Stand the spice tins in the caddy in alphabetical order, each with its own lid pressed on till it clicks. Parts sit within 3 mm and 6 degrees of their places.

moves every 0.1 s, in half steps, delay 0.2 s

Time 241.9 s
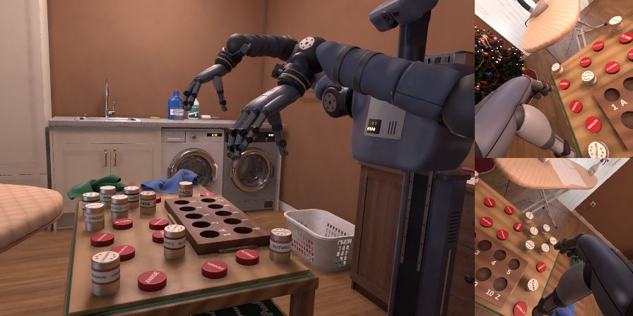C509 R480503520500600500410500457096t515488623i521606624m504606625r487607622l472604602e549445596 L515523424500600500590500543096t515512623i521394624m504394625r487393622l472396602e588497376

hold
B502500506
B509500520
L500500498 B517501538
R495502491 B524501553
L498506489 B527501560
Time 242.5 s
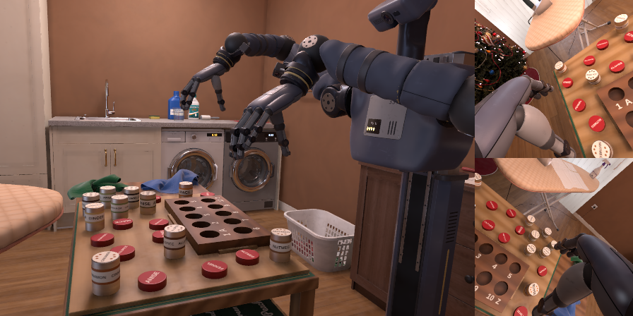C509 R478502514500600499411499454096t515488623i521606624m504606625r487607622l472604602e545445594 L516522420500600500589500546096t515512623i521394624m504394625r487393622l472396602e590497374

R499500494 B527501560
L502498501 B523501553
B517501539
B508500519
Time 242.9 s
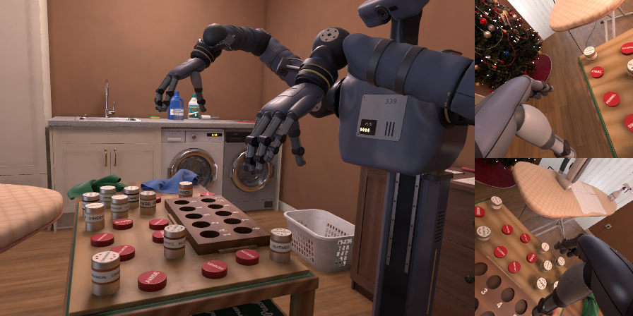C509 R467503477500600500422500438096t515488623i521606624m504606625r487607622l472604602e516445567 L523523392500600500578500562096t515512623i521394624m504394625r487393622l472396602e606497362

R502498507 L500498506
R503498510
hold
hold
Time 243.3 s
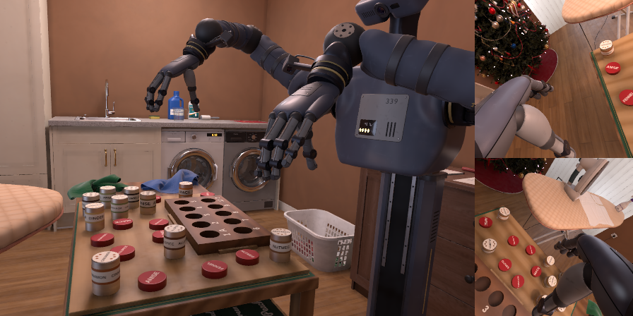C509 R466503471500600500424500435096t515488623i521606624m504606625r487607622l472604602e512445562 L525523388500600500576500565096t515512623i521394624m504394625r487393622l472396602e609497360

hold
hold
L501498503
hold
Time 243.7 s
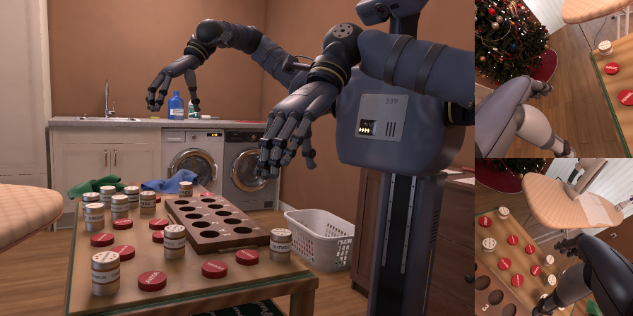C509 R466503471500600500424500435096t515488623i521606624m504606625r487607622l472604602e513445563 L524523388500600500576500565096t515512623i521394624m504394625r487393622l472396602e608497360

hold
hold
hold
Ri501500500r500487501l500497502
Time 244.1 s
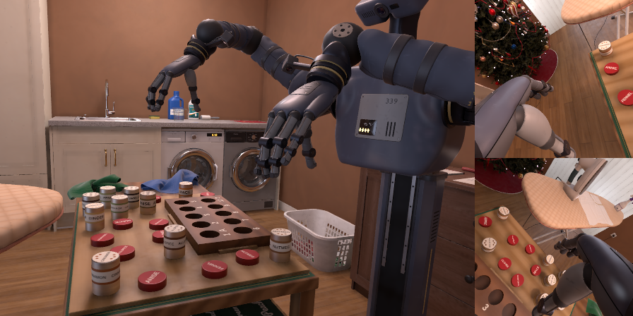C509 R466503472500600500424500435096t515488623i521606624m504606625r487607622l472604602e513445563 L525523388500600500576500565096t515512623i521394624m504394625r487393622l472396602e608497360

Ri502500500m501500500r500460494l502476507
Ri502500500m502500500r502439468l506444494
Rm502500500r503450451l507440465
Rr502476457l504463454
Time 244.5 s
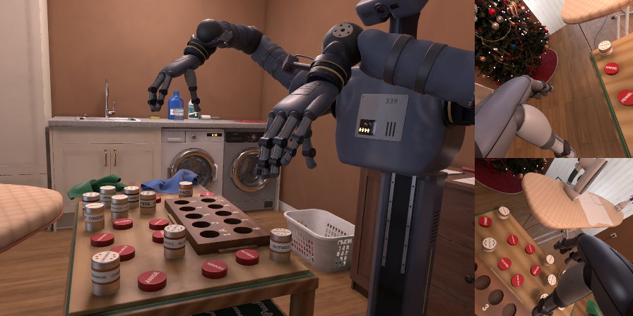C509 R466503472500600500424500435096t515488623i523605624m505606625r487563613l474575609e513445563 L525523388500600500576500565096t515512623i521394624m504394625r487393622l472396602e608497360

Rr501495479l501492467
Rl500501486
Rt500501501i501497501m500498500r500501494l501501494
R500512494500498500500t500510501i500487501m500490500r500501495 L505498493
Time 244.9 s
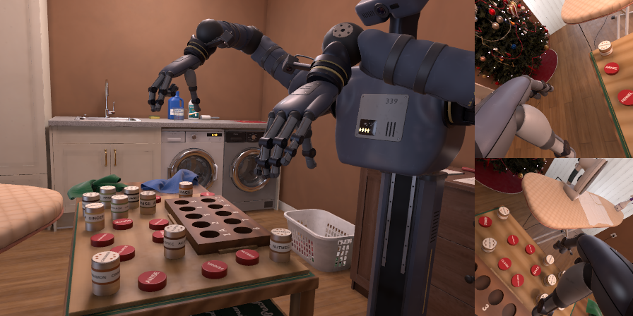C509 R466503472500600500424500435096t515488623i523606624m506606625r490539571l478539564e513445563 L525523388500600500576500565096t515512623i521394624m504394625r487393622l472396602e608497360

R504532484500496500500t500512501i500486501m500488500 L511494487
R508550464500494500500t500515501i500489500m500488500 L523488475
R509558445500490500500t500513500i500490500m500488500 L532484463
R512564432500486500500t500506500i500496500m500489500 L537482455
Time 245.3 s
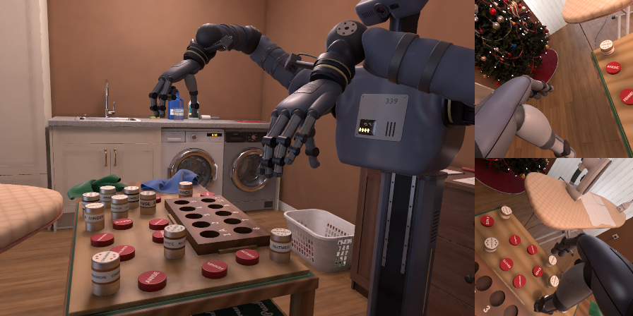C509 R466507469500600500425500434081t515498624i523592626m506596625r490540566l479539559e511445561 L526522387500600500576500565096t515512623i521394624m504394625r487393622l472396602e609497360

R513570423500484500500t500505500i500496500m500495500 L541480452
R514574422499484502500i501500500m501500500e457516423 L541480452
R513576423499484502500t500514499i500494499m500496499r500500498l500500499e447544434 L540478453
R511576423498484499500t500501500i500501500m500499500r500500499l500500501e450550431 L539480455
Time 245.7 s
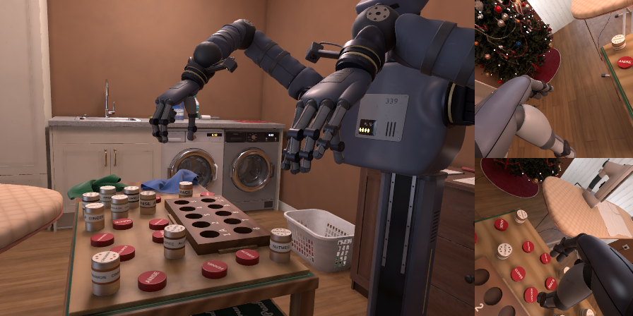C509 R469522454500600501432501426062t515508624i523586626m506585625r490540566l479539559e505443547 L534518377500600500576500565096t515512623i521394624m504394625r487393622l472396602e619496356

R511576423498484499500i500499500m500499500l500500501e463538421 L539478455
R512574425497484501500r500500501e465546426 L540480453
R513572430497486501500i500499500e468554434 L540480453
R508570447497490501500e476548441 L532484463
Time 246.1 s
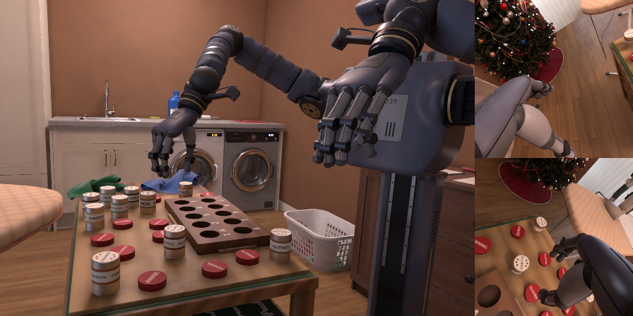C509 R472540436500600500443501418058t515511624i524584625m506584625r490540566l479539560e493454527 L544513366500600500576500565096t515512623i521394624m504394625r487393622l472396602e633494354

R502566467499492502500e483540455 L521488474
R500558483 L511492487
R500550494
R500530500498500499500
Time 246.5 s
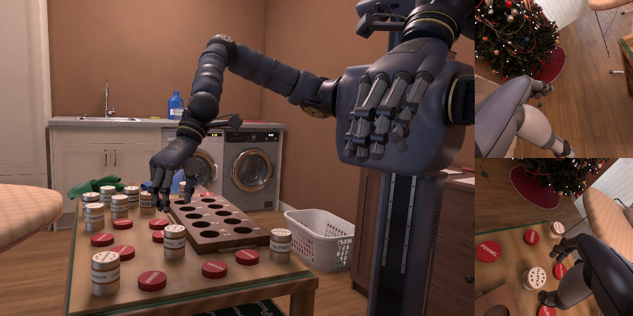C509 R473553428500600500448500415059t515510624i524584625m506584625r490540566l479539560e490461518 L549510360500600500576500565096t515512623i521394624m504394625r487393622l472396602e638494354

R499512502
hold
hold
R498510499t500502500i500498500m500498500
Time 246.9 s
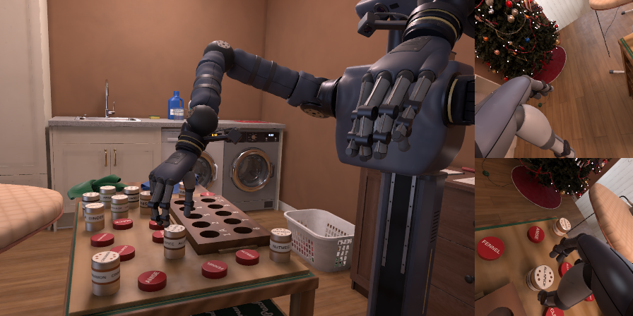C509 R473559427500600500448500415059t515510624i524584625m506584625r490540566l479539560e488466516 L549510360500600500576500565096t515512623i521394624m504394625r487393622l472396602e639494354

R498522499t500505500i500495500m500495500
R498530499502500501500e498512484
R500530500t500505500i500495500m500495500e503502477
R501524503500500500500t500504500i500495500m500495500e503498482
R500512504t500504500i500495500m500495500e501500492
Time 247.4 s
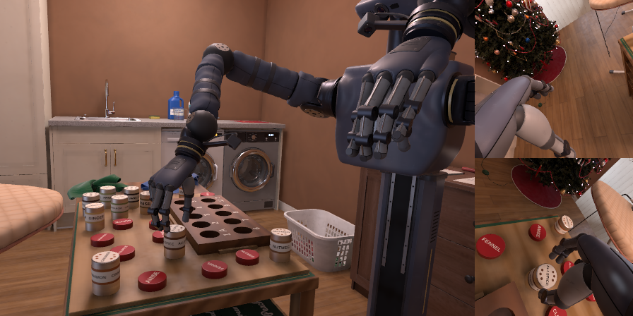C509 R473563427500600500448500415050t515514624i524579625m506579625r490540566l479539560e488468513 L549510360500600500576500565096t515512623i521394624m504394625r487393622l472396602e639494354

Rt500504500i500495500m500495500e501498498
R501502503t500504500i500495500m500495500 L500500500
Rt499500500i500499500m500499500
R502498501t501517497i499492498m500493498r500500499l500500499
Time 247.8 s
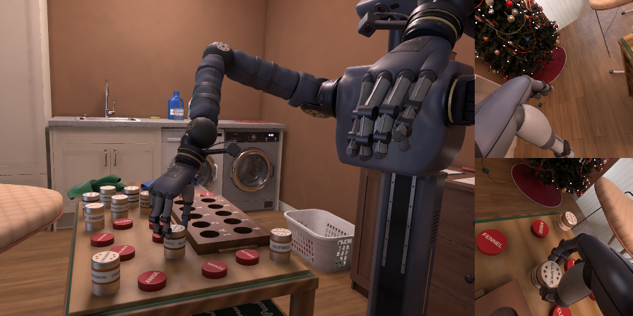C509 R473566428500600500448500415042t515518625i524574626m506574625r490540566l479539560e488468512 L549510360500600500576500565096t515512623i521394624m504394625r487393622l472396602e639494354

R505480504500502500500t503533490i498484496m499486495r500500497l500500497
R511458511t505544482i498478493m499480491l501500497
R520448519500506500500t505542483m499480492r500500497
R534452528500510500500t505543483i497476493m500478492r500500497l501501498
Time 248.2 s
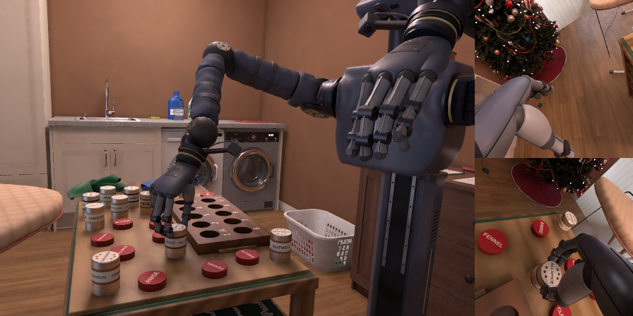C509 R474564428500600500448500415038t515520624i524573625m506572625r490540565l479539559e489467513 L549510360500600500576500565096t515512623i521394624m504394625r487393622l472396602e639494354

R544468537500512500500l501500498
R550484543500514500500t504543482r500500497l500500498
R550500543500514500500r500500497l500500498
R545506537500512500500
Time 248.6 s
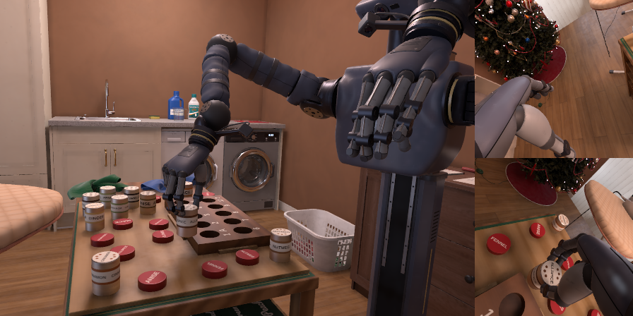C509 R481555435500600500441500419036t516521624i524572625m507572625r490540561l479540555e490461523 L549510360500600500576500565096t515512623i521394624m504394625r487393622l472396602e639494354

R535512527500510500500r500501497l500501498
R523514518
R512510509501504498500
Rr499501499l500501498
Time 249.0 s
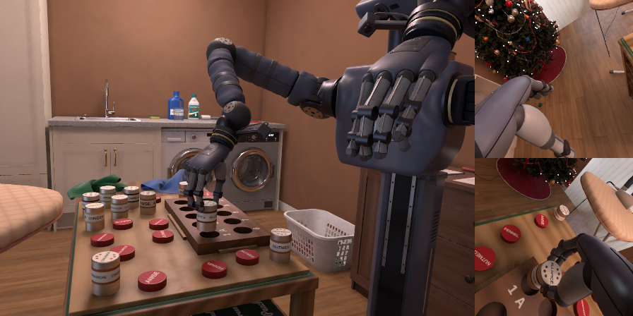C509 R490556442499600499434499425036t515521624i524572625m507572625r490540558l479540553e489463527 L549510360500600500576500565096t515512623i521394624m504394625r487393622l472396602e639494354

hold
hold
R499504502t505543482r500502499
R499510502
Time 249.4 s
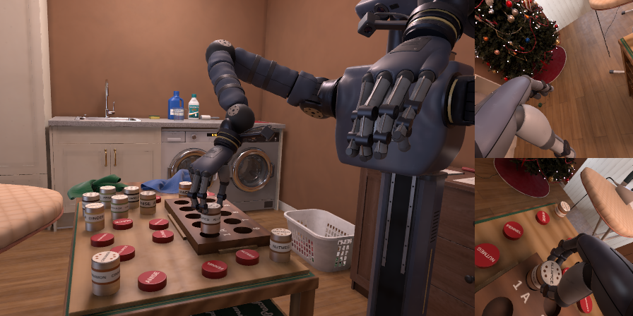C509 R491557443500600500433500425036t515521624i524572625m507572625r490541556l478542551e489464526 L549510360500600500576500565096t515512623i521394624m504394625r487393622l472396602e639494354

R499520502
R500526500
R500526500
R500522500
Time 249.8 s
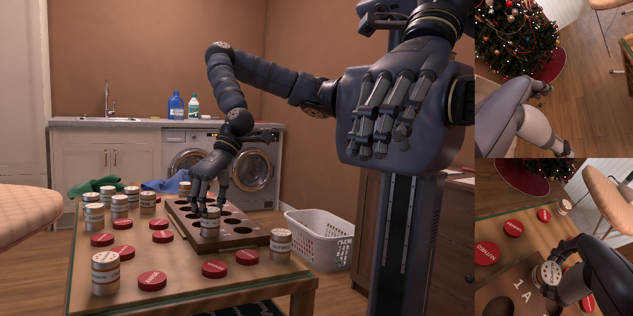C509 R491560443500600500433500425036t516521624i524573625m507572625r490543556l478542551e489465526 L549510360500600500576500565096t515512623i521394624m504394625r487393622l472396602e639494354

R500514500
hold
hold
hold
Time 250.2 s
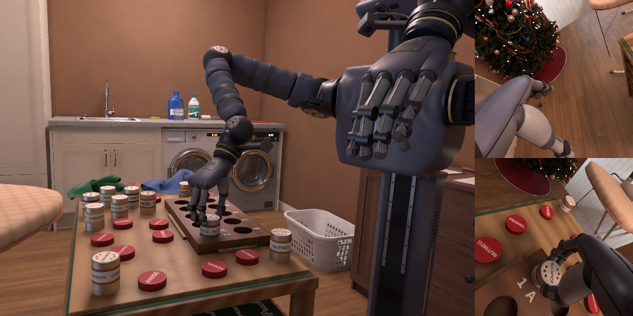C509 R491564443500600500434500425036t516521624i524573625m507572625r490543556l478542551e488469525 L549510360500600500576500565096t515512623i521394624m504394625r487393622l472396602e639494354

Rt502523494i498487497m499489496
R499502502t499500500i500499500m500499500
Rt500499500i500501500m500501500
Rt500498500i500503500m501503500
R502500501t500498500i500504500m500504500
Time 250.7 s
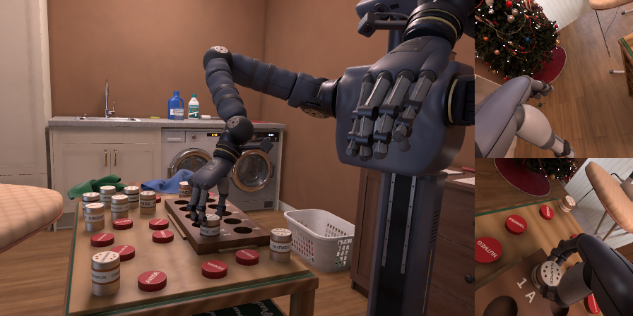C509 R490564443500600500434500425039t516519625i525573626m506573625r490543556l478542551e488469525 L549510360500600500576500565096t515512623i521394624m504394625r487393622l472396602e639494354

R501498503t500492500i500508500m500508500r500499502l500499501
R501486503m500508500r500497503l501498505
R498478506t500496500i499503500m500504500r500499505l500499504
R486476514500502500500r500499503l501498504
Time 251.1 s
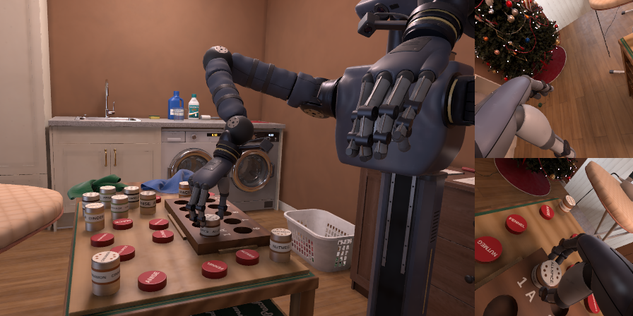C509 R491564443500600500433500425051t516514625i525580626m507580625r490542557l478541551e488469525 L549510360500600500576500565096t515512623i521394624m504394625r487393622l472396602e639494354

R474480526500504500500t499501500m500499500r500501504l501499504
R460484542500508500500r500501504l501499504
R447488557502512501500r500501503l500501503
R436490569500514500500r500500502l500500501
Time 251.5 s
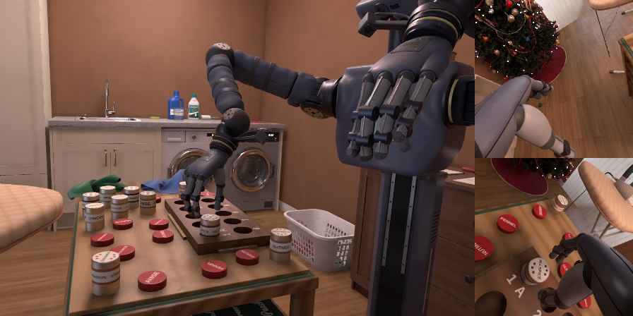C509 R485559449500600500431500427055t515512625i524581626m507582625r490541563l479539558e489465533 L549510360500600500576500565096t515512623i521394624m504394625r487393622l472396602e639494354

R429492575500514500500l500500501
R426496578500514500500r500499501
R424496578502514501500
R424498578502516501500r500499501
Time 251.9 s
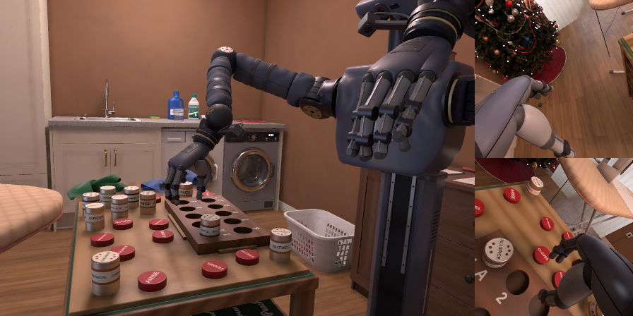C509 R473557462500600500425500434054t515512625i524581626m507581625r490541565l479539559e492466545 L549510360500600500576500565096t515512623i521394624m504394625r487393622l472396602e639494354

R426498578500516500500
R427500576500514500500
R427502575502514501500
R435506567502514501500
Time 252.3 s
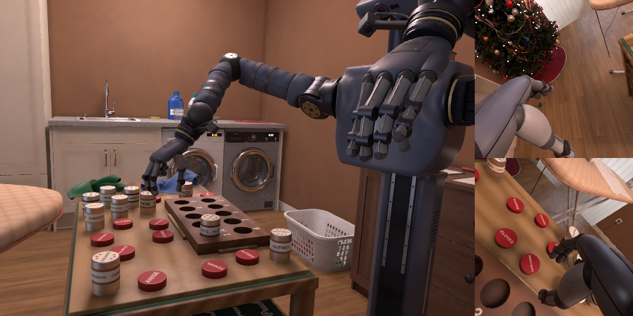C509 R457557479500600500418500443054t515512625i524581626m507581625r490540566l479539560e497469559 L549510360500600500576500565096t515512623i521394624m504394625r487393622l472396602e639494354

R447510557502512501500
R462514543499508502500
R472514528499506502500
R485510516
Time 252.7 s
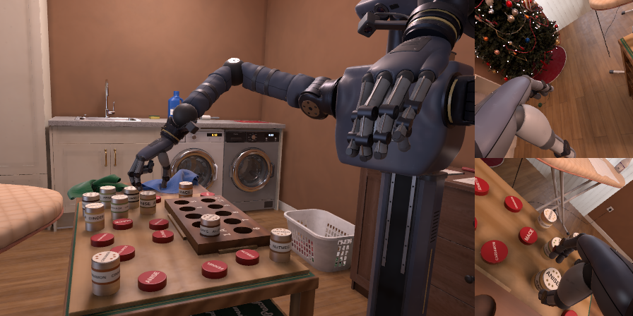C509 R444559493500600500413500450054t515512625i524581626m507581625r490540566l479539560e500472566 L549510360500600500576500565096t515512623i521394624m504394625r487393622l472396602e639494354

hold
hold
hold
R501514498t500504500i500496500m500496500
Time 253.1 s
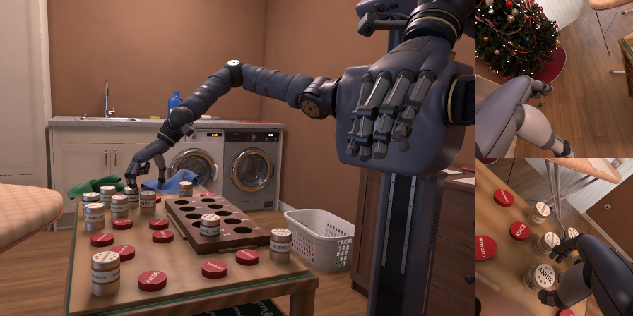C509 R441561495500600500412500452054t515512625i524581626m507581625r490540566l479539560e500473567 L549510360500600500576500565096t515512623i521394624m504394625r487393622l472396602e639494354

R501526498t500505500i500495500m500495500
R503530499i500495500m500495500
R501522498t500504500i500495500m500495500
R500512500t500504500i500494500m500495500
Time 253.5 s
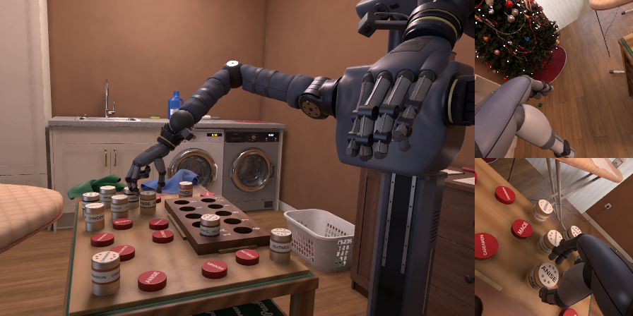C509 R441564495500600500412500452047t515515625i524577626m507577625r490540566l479539560e499474566 L549510360500600500576500565096t515512623i521394624m504394625r487393622l472396602e639494354

Rt500504500i500494500m500495500
Rt500499500i500497500m499500500
R503498499t501517497i499492498m499493498r500500499l500500499
R509486495t503534490i498485496m499485495r500500497l501500497
